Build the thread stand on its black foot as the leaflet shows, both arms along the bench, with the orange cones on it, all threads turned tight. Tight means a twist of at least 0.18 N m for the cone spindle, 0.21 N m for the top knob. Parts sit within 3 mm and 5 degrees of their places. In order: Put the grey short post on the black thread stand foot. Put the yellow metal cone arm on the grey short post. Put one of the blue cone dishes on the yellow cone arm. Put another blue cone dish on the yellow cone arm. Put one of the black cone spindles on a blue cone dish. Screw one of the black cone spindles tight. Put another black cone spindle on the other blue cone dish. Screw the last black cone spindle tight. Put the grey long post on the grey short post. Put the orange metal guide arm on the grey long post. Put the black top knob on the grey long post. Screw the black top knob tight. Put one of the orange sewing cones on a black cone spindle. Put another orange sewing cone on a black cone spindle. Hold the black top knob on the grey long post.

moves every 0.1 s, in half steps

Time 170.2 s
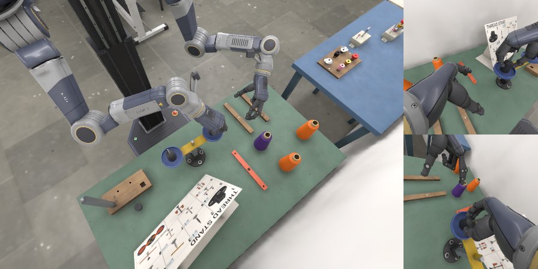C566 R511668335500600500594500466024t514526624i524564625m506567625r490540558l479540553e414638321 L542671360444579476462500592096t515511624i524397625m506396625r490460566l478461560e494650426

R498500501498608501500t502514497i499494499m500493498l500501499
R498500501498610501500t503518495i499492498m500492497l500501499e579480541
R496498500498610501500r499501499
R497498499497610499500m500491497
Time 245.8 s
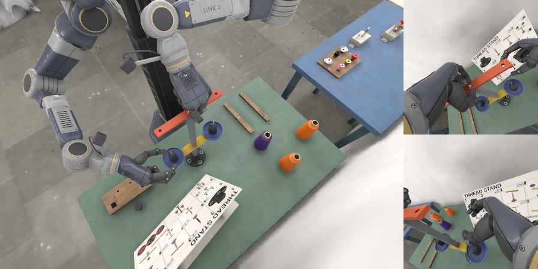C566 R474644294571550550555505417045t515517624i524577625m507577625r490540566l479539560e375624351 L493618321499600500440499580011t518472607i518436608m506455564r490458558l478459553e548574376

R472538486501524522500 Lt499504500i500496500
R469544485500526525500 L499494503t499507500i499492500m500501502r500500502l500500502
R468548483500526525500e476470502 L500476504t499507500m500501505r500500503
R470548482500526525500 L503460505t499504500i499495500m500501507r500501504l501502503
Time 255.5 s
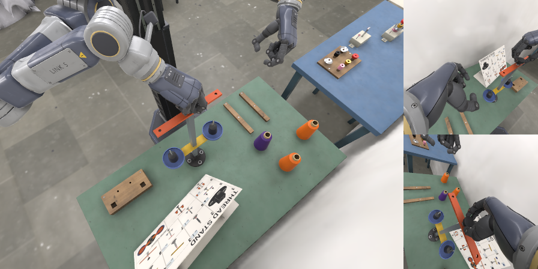C566 R492608321501600498597498478023t515527624i524565625m506565625r490543556l478542551e394583310 L542606359443579476462500592023t517480607i517427608m506456574r490460566l479461560e575614457

R499506503
hold
R499500503498500501500
hold
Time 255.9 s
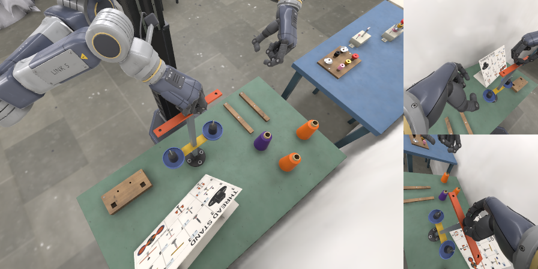C566 R492608321501600498597498478023t515527624i524565625m507565625r490543556l478542551e394583310 L542606359443579476462500592023t517480607i517427608m506456574r490460566l479461560e575614457

hold
R498502501501536497500t502517495i498490497m499493497e502470499
R496502502501572497500t501506499i499497499m500497499
R497500504501584497500t501500500i500499500m500499500
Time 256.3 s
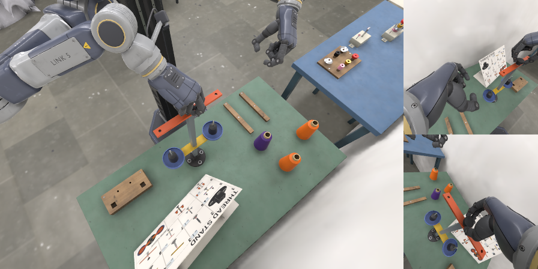C566 R492608321501600498588498453024t514526624i524565625m506565625r490543556l478542551e395576309 L542606359443579476462500592023t517480607i517427608m506456574r490460566l479461560e575614457

R501500502501586497500t501501500i500499500
R501502502501586497500i499499500m500499500r500497510l501497509e595452473
R501502502501586497500t501504500r500499505l500499504e612474475
R498500501502586499500t500502500i500499500m500499500r500501500l500501500e610462488
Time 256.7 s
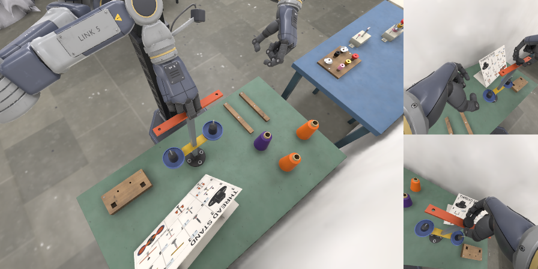C566 R492609321502600498541497409026t514525624i524566626m506566626r490541562l479540556e415566304 L542606359443579476462500592023t517480607i517427608m506456574r490460566l479461560e576614457

R496500502500578500500t500499500i501501500m500501500r500501497l500501497e595458498
R497498504501548502500t500498500i501502500m500502500r500500498l500501498
R499496503505518504500t501497500i500504500m500504500r500500498l500501499
Rt501496500i500505500m500504500l500501499
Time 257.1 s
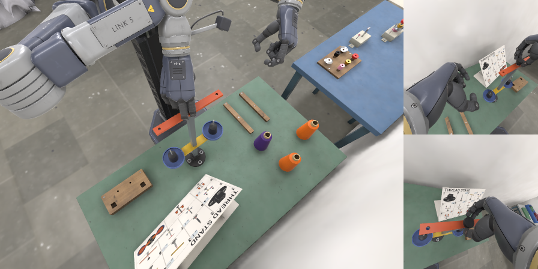C566 R492608321500600499504499400031t514523624i525568626m507568626r490542558l478542553e428561304 L542606360443579476462500592023t517480607i517427608m506456574r490460566l479461560e576614457

R496498500501492502500i499506500m500506500r500499502l501499502
R496500500500456500500r500499505l500499503e451510502
R496500502500418500500r500499504l501498505
R496498502500402500500t501500500e384554509
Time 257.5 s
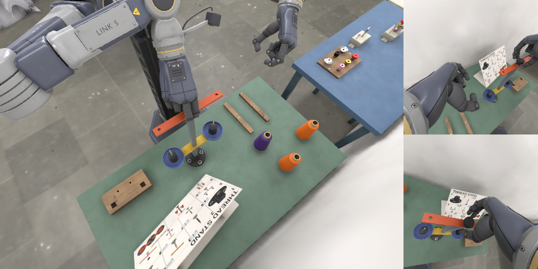C566 R492608321499600500536500407039t514520624i524574626m507574626r490541562l478541556e417564304 L542606360443579476462500592023t517480607i517427608m506456574r490460566l479461560e576614457

R496498500500400500500r500500502l501499503
R497498499500402500500r500500502l500500502
R500498500501404497500r500500502e429578525
R500498500501404497500r500500502l500499501
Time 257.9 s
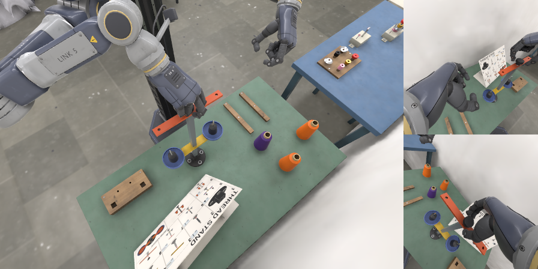C566 R492608321499600500590501456040t515520624i524574626m507574626r490541564l479540559e397580308 L542606359443579476462500592023t517480607i517427608m506456574r490460566l479461560e576614457

R498498501502404499500
R499500503502402499500
R499500503499400498500
R498500501500398500500e549514482
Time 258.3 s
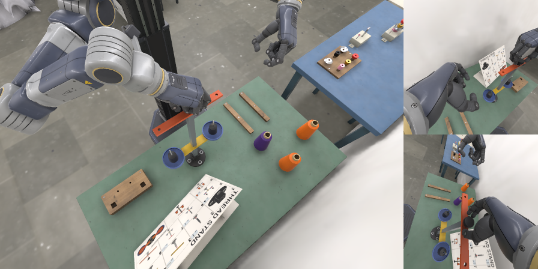C566 R492608321499600500596501530040t515520624i524574626m507574626r490541565l479539559e400592309 L542606359443579476462500592023t517480607i517427608m506456574r490460566l479461560e576614457

R500500500500398500500t500502500i500497500m500497500e558492477
R501498502500398500500t500505500i500494500m500494500
R499498503498400501500t500505500i500494500e581472476
R499498503500430500500t500505500i500494500m500494500e549462485
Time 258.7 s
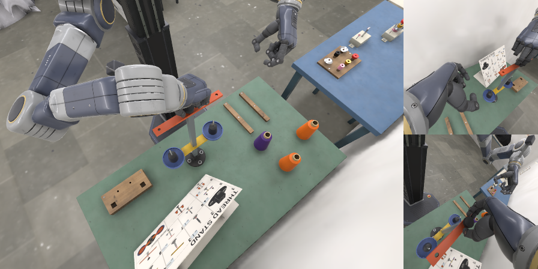C566 R492608321499600500547500588031t515524624i524569626m507569626r490541565l479539559e415589304 L542606359443579476462500592023t517480607i517427608m506456574r490460566l479461560e576614457

R499500503500474500500t500504500
R496500502497526499500t500508498i499495498m500495498
R496500500497574499500t502521494i499490497m499491496r500500498l501501498e435506515
R496500500500598500500t503527491i498487496m499488495r500500497
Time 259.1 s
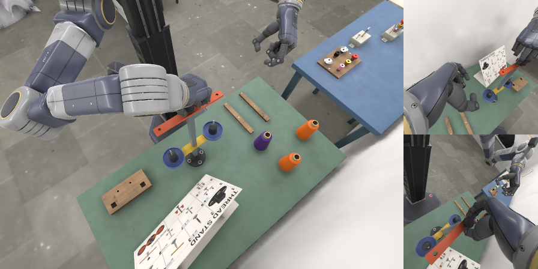C566 R492608321499600499559501580025t514526624i524566625m506566625r490541565l479539559e410587304 L542606359443579476462500592023t517480607i517427608m506456574r490460566l479461560e576614457

R496498502500602500500t503523493i498489497m499489496l501500497
R498498501499602498500t503522493i498489497r500500497l500500497
R501498502499602498500t504519494i499490497m500490496r500500497
R499498503499598498500t503517495i499491498m500491497r500500497l500500498
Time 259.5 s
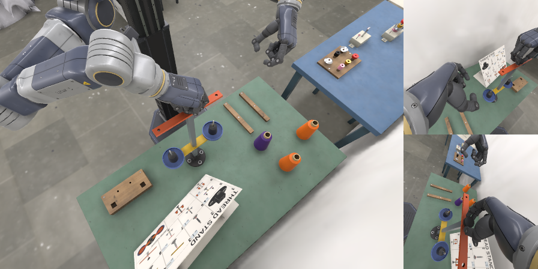C566 R492608321499600500599501515024t514527624i524566625m506566625r490541561l479539555e395584310 L542606359443579476462500592023t517480607i517427608m506456574r490460566l479461560e575614457

R499498503499592498500t503515496i499492498m500492497r500500497l500501498e480434509
R499498503499588498500t503514496l500501498
R499498503499588498500t503513497i499493498m500493498r500501497l500501498e539454483
R499498503502590499500t502512497m500494498l500501498e571470472
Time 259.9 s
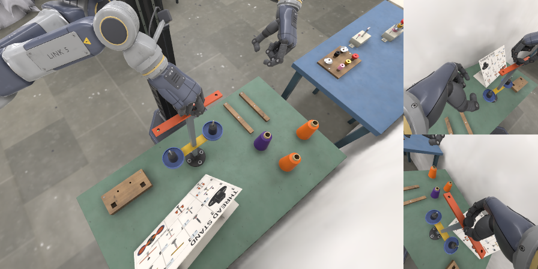C566 R492608321499600499586500449024t515527624i524566625m506566625r490541558l479540553e396571309 L542606360443579476462500592023t517480607i517427608m506456574r490460566l479461560e575614457

R501498502502594499500e596466468
R501498502500596500500t501509498i499495499m500496498e619466471
R499498503500600500500t501503500i500499500m500498500
R499498503498594501500t500499500i500501500m500501500r500500501l500499501e614452497
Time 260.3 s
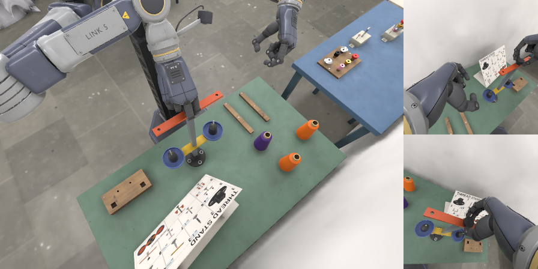C566 R492608321500600500529500404025t514526624i524566625m506567625r491541557l478541551e419564304 L542606359443579476462500592023t517480607i517427608m506456574r490460566l479461560e576614457

R497498504498558501500t501498500i500502500m500502500
R497498504501522502500t501497500i500504500m500503500
R494500501501504502500t501496500i500505500m500504500e508494502
Rt500496500i500506500m500505500r500499504l501499502e499490503
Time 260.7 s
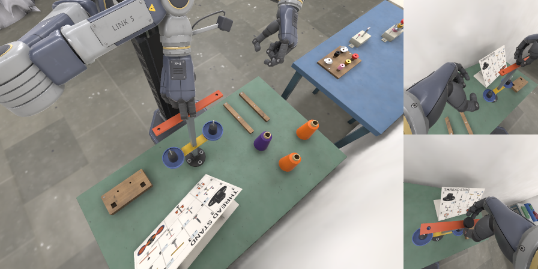C566 R492608321500600499503499400032t515522624i524570626m506570626r491541558l478540552e427559304 L542606360443579476462500592023t517480607i517427608m506456574r490460566l479461560e576614457

Rl501498503
R499500503i499502500l501499505
Rr499500502
Rr499500502l500500503
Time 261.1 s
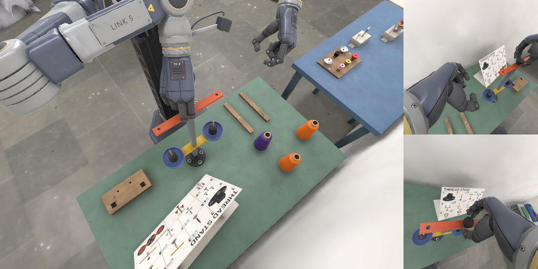C566 R492608321500600499504499400039t515520624i524574626m506574626r490540562l479539557e427559304 L542606359443579476462500592023t517480607i517427608m506456574r490460566l479461560e576614457

R496500502503500501500r500500502
R496502502503470501500r500500502e469530494
R498502501502428499500r500500502l500501501
R496500500502406499500r500500502
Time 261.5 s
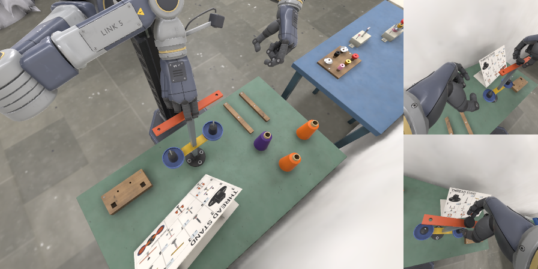C566 R492609321499600501530501404039t515520624i523574626m506574626r490540564l479539559e419564304 L542606360443578476462500592023t517480607i517427608m506456574r490460566l479461560e576615457

R494498501502404499500
R496498502501406497500
R498498501499406498500
R500498500499404498500
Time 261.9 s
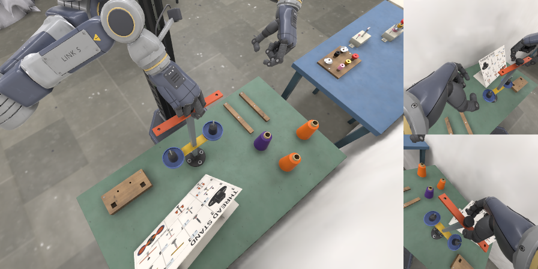C566 R492609321498600501581502441039t515520624i523574626m506574626r490540566l479539559e400581307 L542605359443579476462500592023t517480607i517427608m506456574r490460566l479461560e576614457

R501498502501402497500
R500500500501402497500
R498500501501400497500
R498500501500398500500e542518486
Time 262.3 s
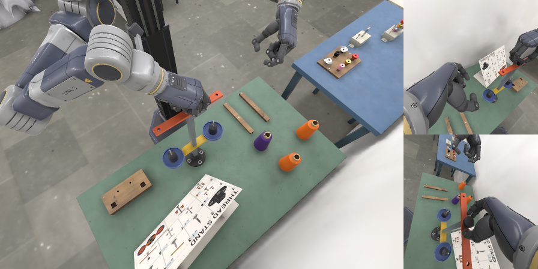C566 R492608321499600501598500522039t515520624i523574626m506574626r490540566l479539559e400594309 L542606359443579476462500592023t517480607i517427608m506456574r490460566l479461560e576614457

R499500503500398500500e555494479
R499498503499398498500t500505500i500495500m500494500
R499500503499398498500e574482477
R499500503500416500500t500505500i500495500m500494500e567470481
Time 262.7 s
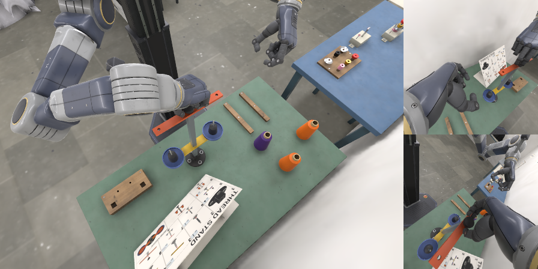C566 R492609321499600501553499585031t515523624i523570626m506569626r490540566l479539559e414592304 L542606359443579476462500592023t517480607i517427608m506456574r490460566l479461560e576614457

R499498503500456500500t500504500i500495500m500496500
R496498502500504500500t500503499i500498499m500497499
R496500500498556501500t501517495i499492497m500492496r500500498l500500498e448508510
R496500500498590501500t503527491i499488496m499487494r500500497
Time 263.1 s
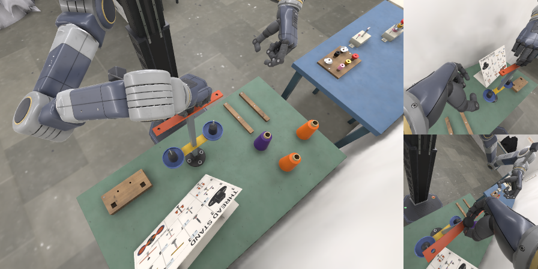C566 R492609321499600501553500585026t514526624i524567625m506566625r490540565l478539559e413591304 L542606359443579476462500592023t517480607i517427608m506456574r490460566l479461560e576614457

R496498502500600500500t504528490i498487496r500500497l501500497e417500523
R499498503499602498500t504528490m499487495r500500497
R499498503498604501500i498486496m500486494r500500497l501501498
R499498503498602501500t504526491i498487496m500487495r500500497l501501498e450456516
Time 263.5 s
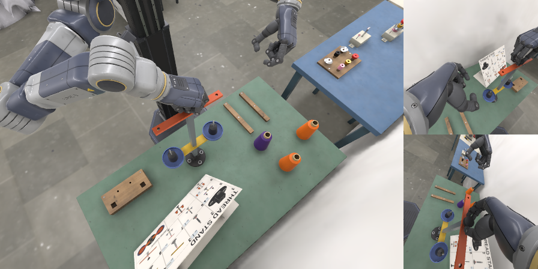C566 R492609321499600501597501523023t514528624i523566625m506566625r490540561l479540556e397589309 L542606359443579476462500592023t517480607i517427608m506456574r490460566l479461560e575614457

R501498502499596498500t504523492i499488497m500488496r500500497l500500498
R499498503499594498500t504520494i499490498m499490497l500500498
R499498503500592500500t503518495i499491498m500491497r500501497l500500498e529442486
R499498503501592502500t503514496i498493498m500493497l500501498e567462472
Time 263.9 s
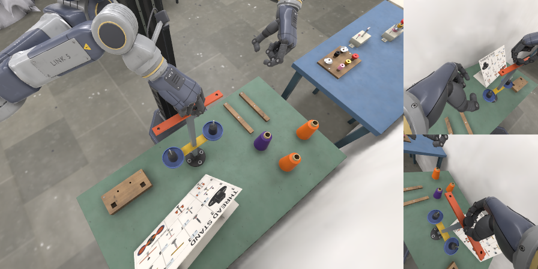C566 R492609321499600501588501452024t515527624i524566625m506565625r490540558l479540553e396576309 L542606359443579476462500592023t517480607i517427608m506456574r490460566l479461560e576614457

R501498502501596502500t502512497i498494499m500494498
R501498502498600501500t502509498i499496499m500496499
R499498503498602501500t500504500i500498500m500498500
R499498503501598502500t499500500i501500500m500501500r500500501l500499501
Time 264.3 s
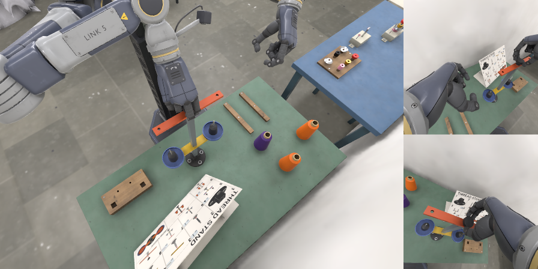C566 R492609321500600501531501405026t515526624i524567625m506566625r490541557l479541552e418564304 L542606359443579476462500592023t517480607i517427608m506456574r490460566l479461560e576614457

R499498503499564503500t500499500i500502500m500502500e580472500
R497500504499520503500t501498500i500504500m500503500
R495500503501466502500t501497500i500505500m500504500
R494500501503422501500t501495500i500505500m500506500r500500502l500500502e410532502
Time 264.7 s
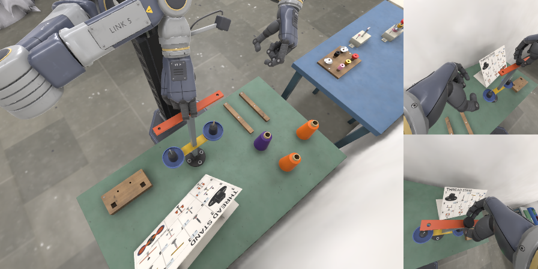C566 R492609321499600501516501401032t515523624i524570625m506569626r490541558l478540553e424562304 L543606360443579476462500592023t517480607i517427608m506456574r490460566l479461560e576614457

R494500501502402499500r500499504l501499504
R496500500501398497500t500498500l500499503
R498498501501400497500e403572526
R500498500499404498500r500500502l500500502e424556528
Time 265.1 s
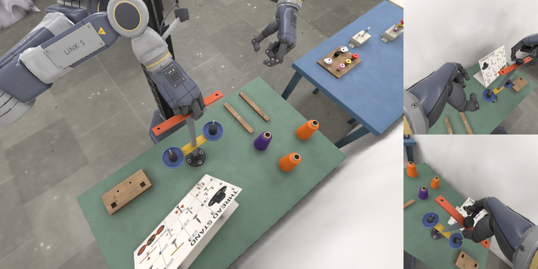C566 R492609321499600501579502439039t515520624i524573625m506574626r491540562l478539556e401575307 L542606359443579476462500592023t517480607i517427608m506456574r490460566l479461560e576614457

R500498500501408497500
R499498503501408497500r500500502
R498498501501406497500r500500502l501500502
R500498500502402499500
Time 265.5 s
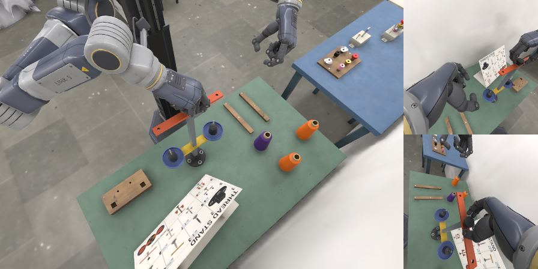C566 R492608321499600501600501505039t515520624i524574625m506574626r491540564l479539558e396589310 L542606359443579476462500592023t517480607i517427608m506456574r490460566l479461560e575614457

R498500501502398499500r499500502e554524482
R499500503499396498500e558498477
R499500503499398498500t500505500i500495500m500494500
R499498503500400500500e585484476
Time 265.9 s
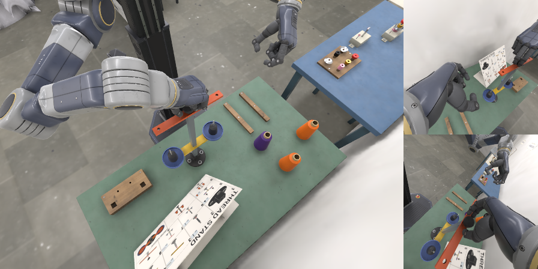C566 R492609321499600501567500575037t515521624i524572625m506573626r490540566l479539560e409591305 L542606359443579476462500592023t517480607i517427608m506456574r490460566l479461560e576614457

R499498503500422500500t500505500i500495500m500494500e564476483
R499500503500464500500t500505500i500495500m500496500
R498500501500492500500t500504499i499498500m500497499
Rt501516496i499493498m500492497r500501498l500500498
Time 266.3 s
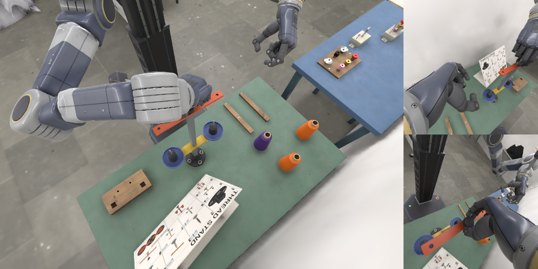C566 R492608321499600501536499593027t515525625i524567626m506567626r490540566l479539560e417588303 L542606359443579476462500592023t517480607i517427608m506456574r490460566l479461560e575614457

R496500502t502525491i498489496m499488494r500500497
Rt502524492m499488495l501500497
Rt502524492i499488496m499487495r500500497
R499498503500512500500t503523493i499488497m500488496r500500497l501501497
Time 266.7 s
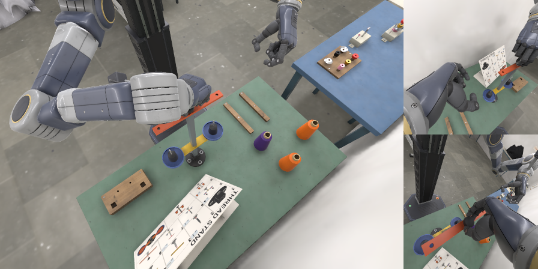C566 R492609321499600501536499593023t515528624i524566625m506566625r490540563l479539557e417588303 L542606359443579476462500592023t517480607i517427608m506456574r490460566l479461560e575614457

R498498501498552501500t502522493i499489497e450500509
R496498502498588501500t502520494i498490498m500489496r500500497l500500498
R495498503500600500500t502518495i498491498m500490497l500500498e413498525
R496498502499602498500t502516496i498493498m500492497r500501497l500500498
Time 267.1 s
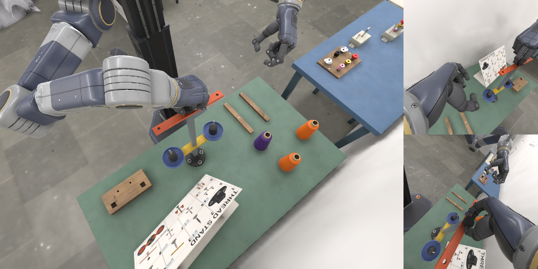C566 R492608321499600501580500560024t514527624i524566625m506566625r490540559l479540554e403588307 L542606359443579476462500592023t517480607i517427608m506456574r490460566l479461560e576614457

R498500501498602501500t502513496i499494498l500501498e436470524
R501500502498600501500t502512497i499495499m500494498
R501498502500596500500t502511497i499496499r500501499l500501499e471436514
R499498503499590498500t503515497i499494499m500493498l500501499
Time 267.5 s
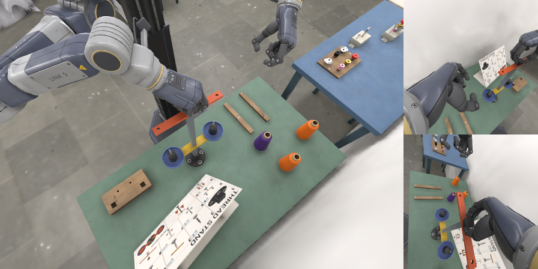C566 R492609321499600501599501487025t514526624i524566625m507566625r490541557l478541552e392578311 L542606359443579476462500592023t517480607i517427608m506456574r490460566l479461560e576614457

R499500503500588500500r500501499
R499500503500588500500r500501499e551448481
R499500503500592500500t502513497m499493498r500501499e591482466
R501500502501598502500t502510497i499496498m499495498e619492460
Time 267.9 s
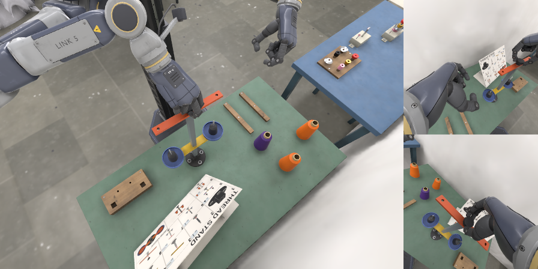C566 R492609321500600501569501428024t515527625i524566625m507566625r490542556l478541551e402568307 L542605360443579476462500592023t517480607i517427608m506456574r490460566l479461560e576614457

R501500502501602502500t501505499i500498499m500497499
R499500503499602503500t501500500i500500501m501500500
R497498504499576503500t500499500i500502500m501502500r500499500e590460501
R497498504499534503500t500498500i500503500m500503500
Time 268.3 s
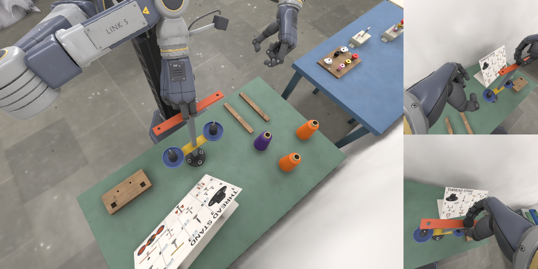C566 R492608321500600501506501400028t515525625i524567626m507568626r490542556l478541551e426560304 L542606359443579476462500592023t517480607i517427608m506456574r490460566l479461560e575614457

R495500503501482502500t500497500i500504500m500504500e485516497
R494500501502432499500t500494500i500506500m500506500r500499502l500499502
R493500499502406499500t500496500m500504500r500499506l500499503
R496500500500400500500r500499505l501497504e386566512
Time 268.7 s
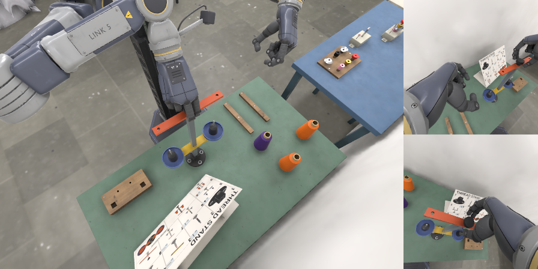C566 R492609321499600502545502411038t514520625i524573625m507573626r490541558l478541553e414568304 L542606360443579476462500592023t517480607i517427608m506456574r490460566l479461560e576614457

R498500501499400498500l501499505
R499498503501402497500r500500502e415564528
R501498502501406497500r500500502l500501503
R500498500501408497500r500500502l500500502
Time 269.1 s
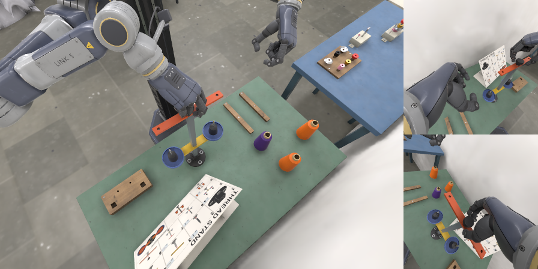C566 R492609321499600501594502465039t514520625i524574625m507574626r490540563l479540558e396581309 L542605359443579476462500592023t517480607i517427608m506456574r490460566l479461560e575614457

R498500501502406499500r500500502
R498500501502402499500r500500502
R499500503501400497500r500500502l500500501e547530486
R499500503501398497500e553506480
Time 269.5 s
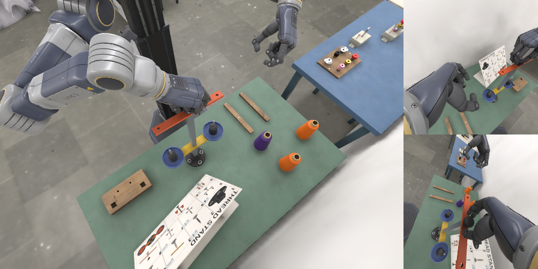C566 R492609321499600501593500538039t514520625i524574625m507574626r491540565l478539559e401592308 L542606359443579476462500592023t517480607i517427608m506456574r490460566l479461560e576614457

R499498503499398498500t501506500i500495500m499494500e564490476
R499498503499398498500
R499500503500412500500t500505500i500495500m500494500e574478480
R501500502500452500500t500504500i500495500m500496500e533466489
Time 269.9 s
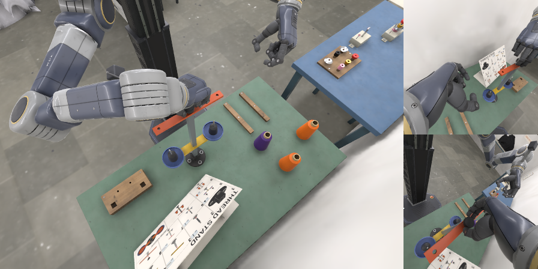C566 R492609321500600501543499590029t515525625i524569625m506568626r490540566l478539560e416589304 L542606359443579476462500592023t517480607i517427608m506456574r490460566l479461560e576614457

R498498501498500501500t501510498i499496499m500495498l501500499
R495498503498552501500t502524492i498490497m500489495r500500497l501500497e455494509
R494500501498586501500t503532487i498487495m499486493
R496498500500600500500t503526491i499489497m499488495r500500497
